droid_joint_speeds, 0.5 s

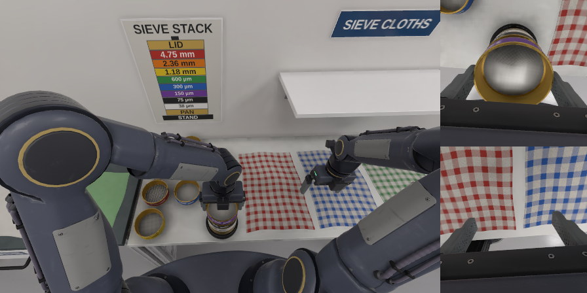R joints 21 13 -10 119 -23 40 -10, 329 -391 133, 0 0 -100, -8 -100 0, 110. L joints -46 38 1 114 -20 44 59, 302 -45 148, 0 0 -100, -9 -100 0, 102. Torso joints 542. Base. Head -6 50. Camera 48 -10 751, 64 -7 -77, -11 -99 0

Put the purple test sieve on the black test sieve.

[0.00, 0.00, 0.00, 0.00, 0.00, 0.00, 0.00, 0.00, 0.00, 0.06, -0.02, 0.01, -0.02, -0.07, 0.01, 0.16, 0.000, 0.000, 0.000, 0.000, 0.00, 0.00]
